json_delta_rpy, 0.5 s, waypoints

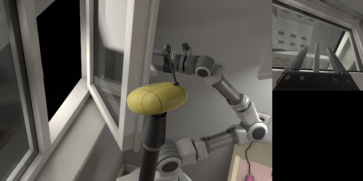R 295 -5 1514, 72 67 -18, 0 -26 -96, 67. Camera -684 562 2377, 64 -37 -67, -43 -90 8

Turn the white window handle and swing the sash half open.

{"arm": {"position": {"x": 22.5, "y": -68.5, "z": 0.0}, "rotation": {"roll": 0.0, "pitch": 0.0, "yaw": -0.5}, "grip": 1.00}}
